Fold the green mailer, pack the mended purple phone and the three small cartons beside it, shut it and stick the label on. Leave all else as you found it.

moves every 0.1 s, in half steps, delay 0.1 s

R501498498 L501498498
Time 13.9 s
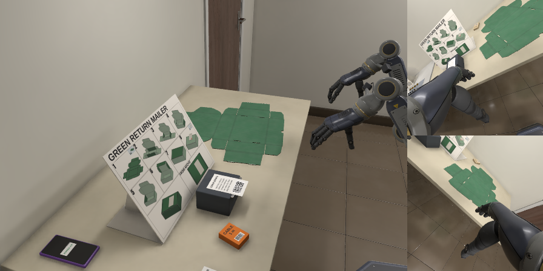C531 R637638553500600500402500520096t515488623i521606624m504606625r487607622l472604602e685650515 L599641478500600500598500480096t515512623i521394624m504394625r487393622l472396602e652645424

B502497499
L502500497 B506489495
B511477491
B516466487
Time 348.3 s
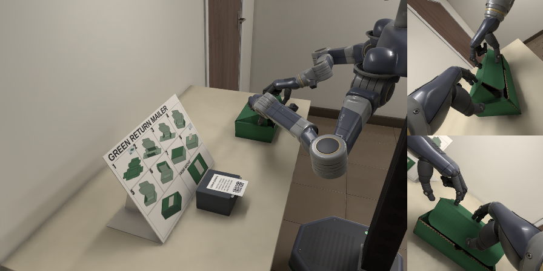C531 R568650574461592503410462520049t515513625i523578626m506577625r490540563l479540557e639624641 L551651549495589545494545411056t515489624i523418626m506418625r490460566l479461560e578622432

Rr500500499l500500499
R500508500 L497504501502498504500
R500514500 L495510501
R502516501502500501500 L497512501503500502500
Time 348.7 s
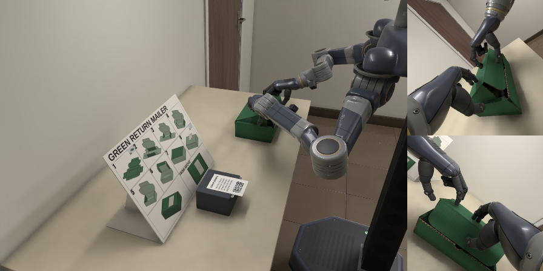C531 R568651574461592503410462520046t515515624i524575625m506576625r490540563l478539557e639625641 L550652550493589546494545411056t515489624i523418626m506418625r490460566l479461560e579623432

R502514501502500504500t500508499i500497500m500497500 L500510500503502502500
R503514499 L503508499503502502500
R504512500501500503500m500496499 L505506499503504502500
R504510500t499507499r500501499 L503504499
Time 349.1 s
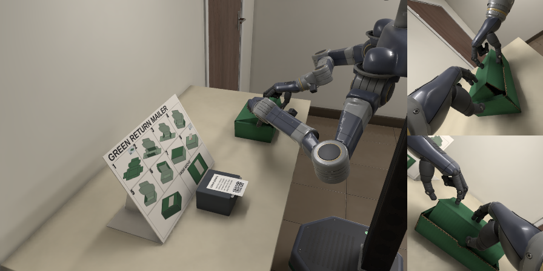C531 R568654574459591504411459519044t516516624i524574625m506576625r490540563l478539557e640626640 L550654550493587548492548413056t515489624i523418626m506418625r490460566l479461560e581627433

hold
Rl501501499
Rr500500499
Rt499505500m500497500
R507502500499498495500t500502500i500499500m500499500 L504504500501502503500
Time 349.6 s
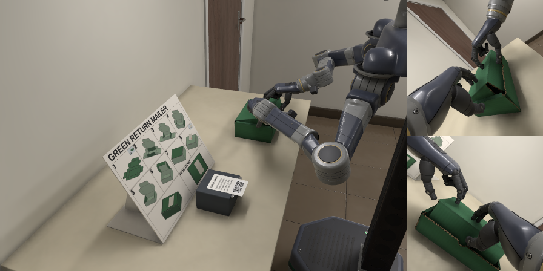C531 R569654574458591504411458519044t515517624i524574625m506576625r490541561l479540556e641627640 L550654550493587549491548413056t515489624i523418626m506418625r490460566l479461560e581628433

R514502499497496489500t500499500i500501500m500501500r500500501l500499501 L504510500
R519502500498494487500t500497500i500502500m500501500 L502510501501502503500
R520502498497494486500t500498500i500499500m500499500e503486507 L503504499
R521506496496496479500t500498500i500499500m500499500e495484504 L505506499502504501500
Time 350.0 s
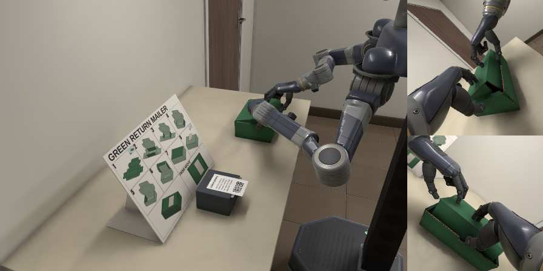C531 R572655573466594501407466517048t515515624i524578625m507580625r490541562l478539557e642625642 L550656550492587549489548413056t515489624i523418626m506418625r490460566l479461560e583630433

R522512494495498474500t500496500i500502500m500501499e488486500 L505514499502508504500
R516516496496500475500t500488500i500514500m500511500r500500501l500500501 L503522499503510507500
R511518497496500479500t500497500i500508500m500504500r500500502l500500502 L503524499503510507500m500501500
R508516498497500486500t500492500i500511499m500511500r500500502 L503522499499510506500
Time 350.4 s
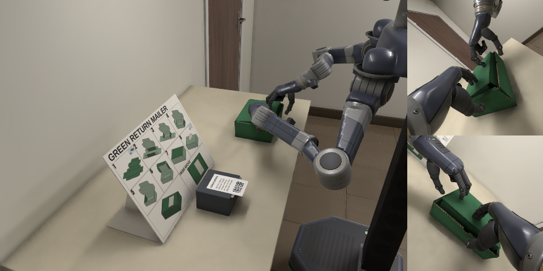C531 R576658572483599498403484517064t515508624i524587626m507586625r490541563l478539558e639623642 L551660550493585552482550415056t515489624i523418626m506418625r490460566l479461560e585635435

R505514499498500492500t500497500i500502500m500507500r500500502 L503520502493508508500
R503514499499500495500t500488500i500509500m500516499l501500501 L502512501492506505500
R503514499500500496500t500489500i500509500m500511500 Le490490501
Rm500507500 Li501501500
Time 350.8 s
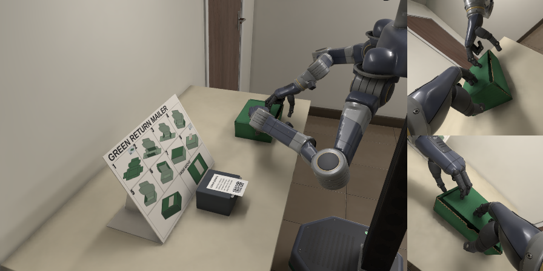C531 R576661572488599497402489517081t515500625i524594625m506598624r490541565l479539559e639624641 L551663550492587549476546415056t515489624i523417626m506418625r490460566l479461560e583635436

R503504499m500502501r500499501
L502500501
Rm500500501
Rm500500501
hold
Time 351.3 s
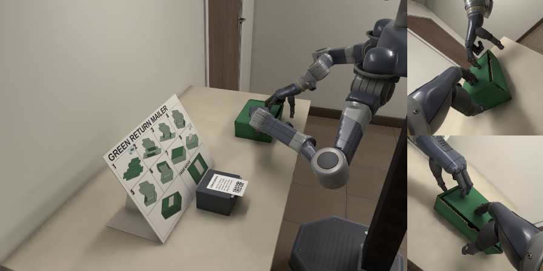C531 R576661572487599497402488517091t515494624i524599625m506601625r490540566l479539559e639624641 L551663550492587549476546414055t515489624i524418625m506418625r490460566l479461560e583634436

Rm500499501
hold
Rm500499501 Li499500499
L502500501
Rm500498501
hold
Li501500501
R502504501
R500486504m500497501 L499480497500498500500m500499500
R500452512499498497500 L495442488498494499500e489462484
R498428527500494500500t500503500i500498500m500499500 L494424483495486497500t500502500i500498500m500497500e483438474
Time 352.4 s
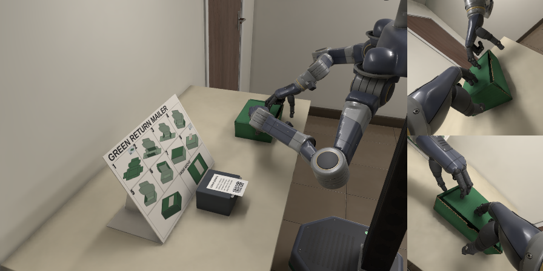C531 R576659573488599497402489517089t515494624i524599625m506598626r490540566l479539559e639622642 L551660549492587549477546414056t515489624i524418626m506418625r490460566l479461560e582631434

R494434552502488504500t500509502i499494501m500498500r500501498l500500499 L494438483492476493500e487430471
R492448572504482505500t500503501i500497501m500500499r500501500l500500501 L497456486490470489500t500504500i500496500m500496500
R489454582504480505500t500513501i499493501m500493500r500500498l500500499 L496468491488468488500
R488458583503482507500t500497499i500501500m500500499r500500501l500500501 L494474490490468489500t500504500i500496500m500496500
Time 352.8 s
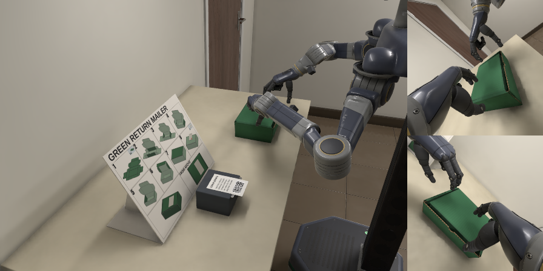C531 R575646583487599498401487508081t515500626i524595626m506597626r490540565l479539559e648615648 L549649545489590542493541409060t515491624i524416626m506415625r490460566l479461560e580618430

R488460583503482507500t500509500i500495500m500494500r500500499l500500499 L494474490489468491500m500498500
R491468567504484505500t500494499i500502499m500501500r500500501l500500501e556478515 L495472488489468491500t500504500i500496500m500497500e484396500
R497482533t500506500i500498500m500495500r500500499l500500499e526486506 L494474490490468489500e490400506
Rt500494499i500503500m500502500r500500501l501500501 L494474490490468489500t500504500i500496500m500496500
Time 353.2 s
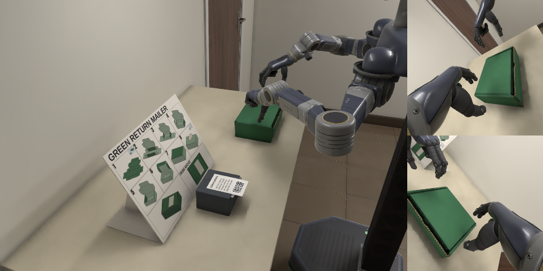C531 R572638601483599499402483494074t515504625i523592626m506593625r490540565l478539559e665610653 L547643542487595529522532408070t515495624i524411626m506411625r490460566l479461560e576592428

Ri500502500 L494474490488468488500
L496480491492472490500
L499488495e496506502
L501496498e496538500
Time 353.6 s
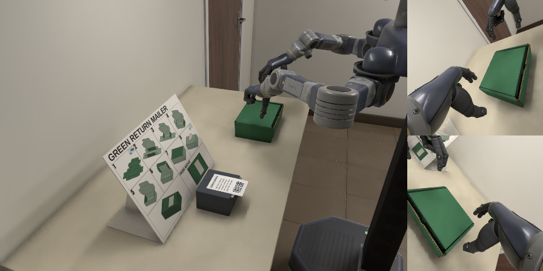C531 R572638601483599499402483494080t515500625i523594626m506594625r490540566l479539560e665610653 L545638540488597520542523413076t515498624i524408626m506408625r490460566l479461560e575585430

L501498498500498500500t500502500i500498500m500498500e495542501
L499492495496488495500e491514507
L497482493491478492500
L499484495492482493500
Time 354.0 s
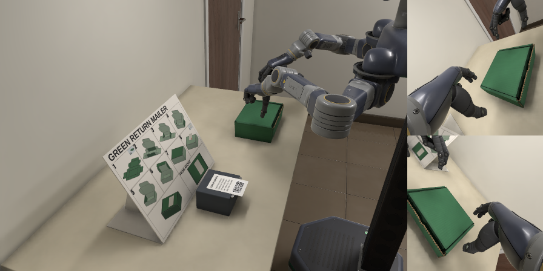C531 R572638601483599499402483494080t515499625i523594626m506594625r490540566l479539560e665611653 L545637539490598517549520415079t515500624i524406626m506406625r490460566l479461560e574587431

R502500501 L501492498497492498500
hold
hold
hold
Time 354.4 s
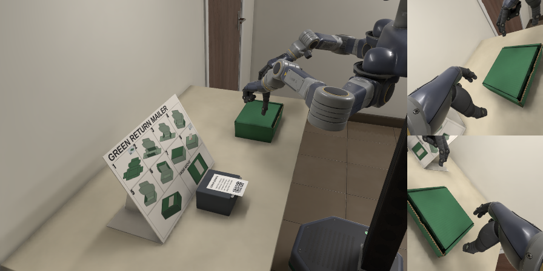C531 R571638601483599499402483494080t515499625i523594626m506594625r490540566l479539560e665611653 L545635539491599514554517418079t515500624i524406626m506406625r490460566l479461560e573586432

hold
hold
L503498499
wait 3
B499503506
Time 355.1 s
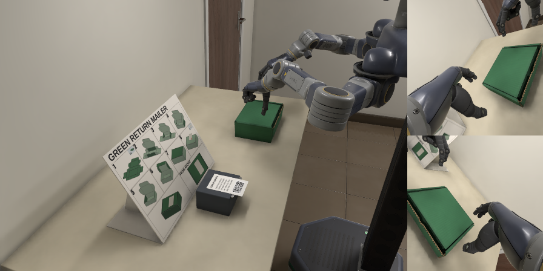C531 R571638601483599499402483494080t515499625i523594626m506594625r490540566l479539560e665611653 L545635539490599514554517418079t515500624i524406626m506406625r490460566l479461560e573586432

B497509519
B495517535
B493524548
B491529558
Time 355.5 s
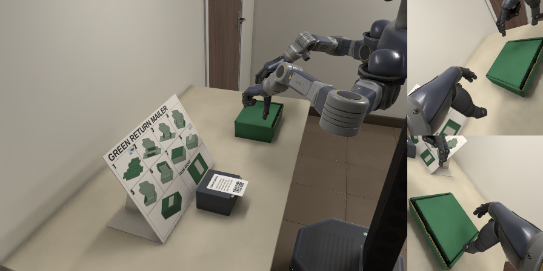C531 R565638589483598497402483487080t515499625i523594626m506594625r490540566l479539560e657611649 L543635525489599513560517422079t515500624i524406626m506406625r490460566l479461560e578586423

B489532565
L504498498 B489533569
B489532568
B489530564
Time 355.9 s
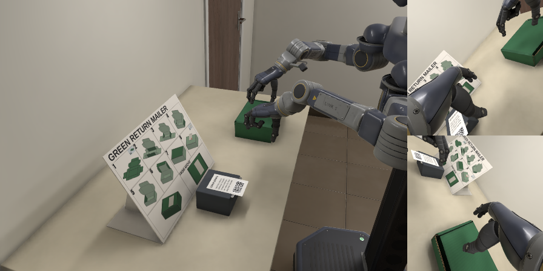C531 R551638547484599494408483465080t515499625i523594626m506594625r490540566l479539560e625611625 L544635480487599511576517438079t515500624i524406626m506406625r490460566l479461560e604586386

B491527556
B493521544
B496514530
B498507515
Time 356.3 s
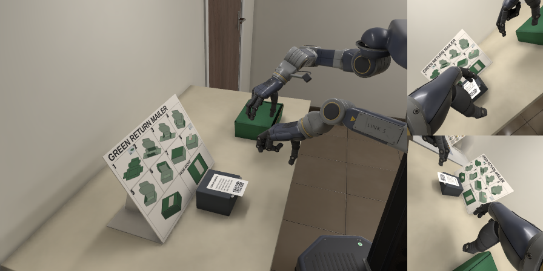C531 R548637522485599492413483453080t515499625i523594626m506594625r490540566l479539560e612611610 L550635454485598509584517448079t515500624i524406626m506406625r490460566l479461560e620586371

hold
hold
hold
hold
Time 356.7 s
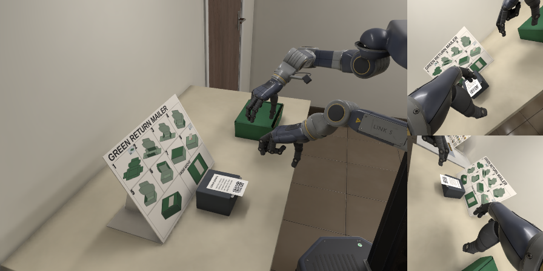C531 R548638520485599491414483452080t515499625i523594626m506594625r490540566l479539560e609611607 L551635453485599508584517449079t515500624i524406626m506406625r490460566l479461560e623586368

L500508472505496508500t500498500m500502500
L496518449508490514500t500491500i499507500m500509500
L495520441509488517500t500488500i499510500m500512500
L495518446507490516500t500488500i500510500m500512500e563544488
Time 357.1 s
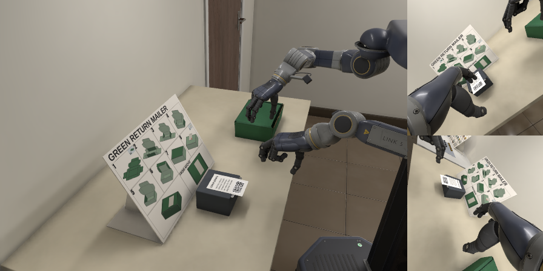C531 R548638520485599491414483452080t515499625i523594626m506594625r490540566l479539560e609611607 L549638445478597511585525454070t515495624i524410626m506411625r490460566l479461560e630591366

R501500503 L499512467504494509500t500496500i500509500m500505500e538522495
Lt500497500i500503500m500503500
Lt500502500i500499500
Lt501491499i500503499m500506499r500500499l500500499
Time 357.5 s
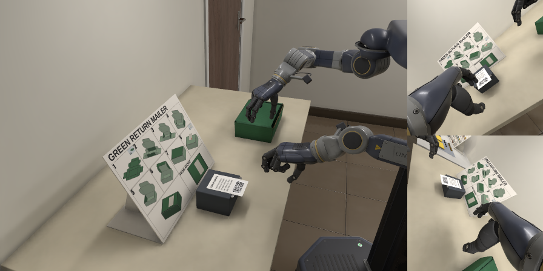C531 R548638520485599492414483452080t515499625i523594626m506594625r490540566l479539560e609611607 L548640440472595513585531458053t515488624i524418626m506420625r490460566l479461560e639596364

L500502500502498501500t500497500m500502500r499500500l500500499
L493518500509496512500t500497500i500503500m500502500
L486534503513492524500i500502500m500499500l500500501
L484540507515492530500
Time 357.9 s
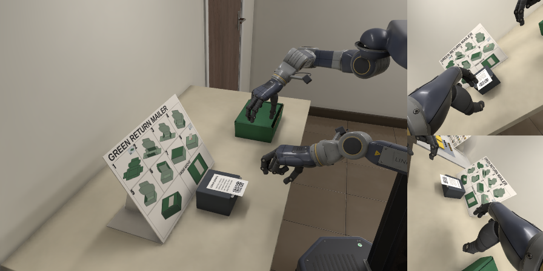C531 R548638520485599491414483452080t515499625i523594626m506594625r490540566l479539560e609611607 L547643440466593517584538462046t515484624i524422625m506423625r490460566l479461559e640601364

L483542509517492531500i501500500r501500500
L483542509515490530500t500496500i500502500m500503500r501500499l500500499
L483542509515490530500t500498500m500502500r501500500l501500500
L480542509515492530500t500496500l500500499
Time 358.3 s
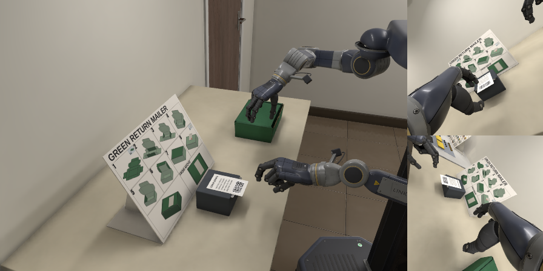C531 R548638520485599492414483452080t515499625i523594626m506594625r490540566l479539560e609611607 L541652442442578525574563475042t515482624i524424625m506424625r490460566l479461559e654639378

L476542509515492530500i500503500m500503500l501500500
L467540513514492527500t500497500i500501500m500501500r499500500
L459536518513492524500t500493499i500504500m500504500r499500498l500500498
L458524519510496515500t499500500i500500501m500500501r499500500l499500500
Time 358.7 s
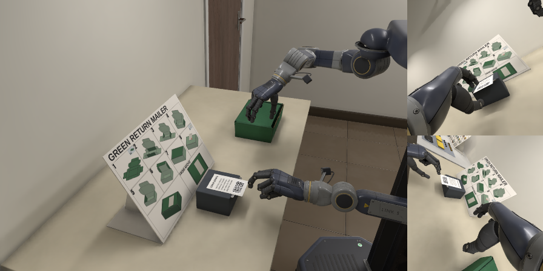C531 R548638520485599492414483452080t515499625i523594626m506594625r490540566l479539560e609611607 L533661445426561529560579487036t515478624i524426625m506427625r490460566l479461559e657657397

L462510517t500496500i500503500m500502500r500500499
L467500513t500500501i500503500m500503500r500500501l500500501
L472498509t500497499m500503499
L485498505t501492498i500505499m500505499r500500498l501500498
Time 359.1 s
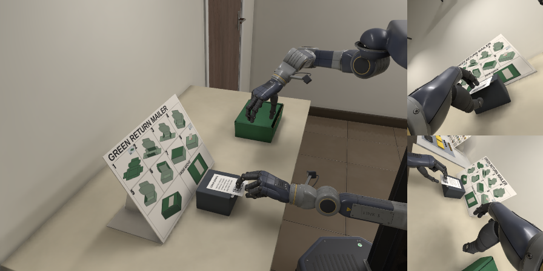C531 R548638520485599492414483452080t515499625i523594626m506594625r490540566l479539560e609611607 L525662448425559530559580488031t515476625i524429625m506429625r490460566l478461559e651660400

Lt500501500i500501500m500501500r500500501l501500500
Lt500503501r500500501
Lt499501501i500503500m500503500
Lt500497500i500505500m500504500
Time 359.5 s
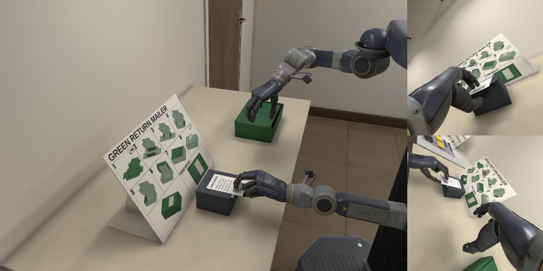C531 R548638520485599491414483452080t515499625i523594626m506594625r490540566l479539560e609611607 L524662449425559529559580488029t515475624i524431625m506431625r490460566l479461559e649661401

Lt500495500m500504500
Lt500496500i500504500m500504500
Lt500496500i500505500m500504500
Lt500496500i500505500m500504500
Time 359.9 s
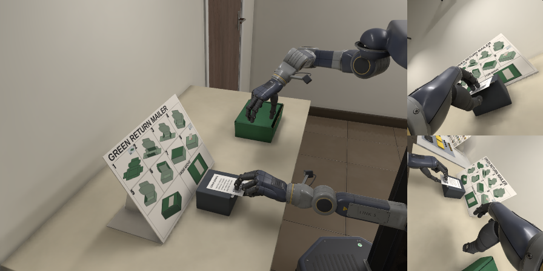C531 R548638520485599491414483452080t515499625i523594626m506594625r490540566l479539560e609611607 L524662449425559529559580488018t515470624i524437625m506437625r490460566l479461559e649661401

Lt500496500i500505500m500499500
Lt500496500i500505500m500499500
Lt500496500i500500499
Lt500496500i500500499
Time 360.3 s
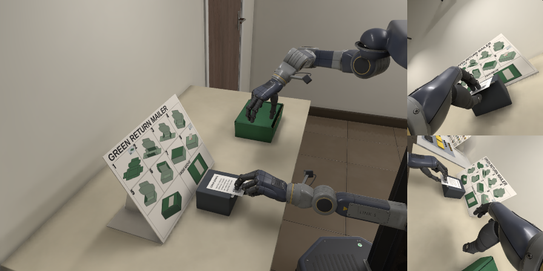C531 R548638520485599491414483452080t515499625i523594626m506594625r490540566l479539560e609611607 L524662449425559529558580489011t515465624i524441626m506437625r490460566l479461559e649661401

Lt500496500
Lt500496500i499500500
Lt500496500
Lt500496500
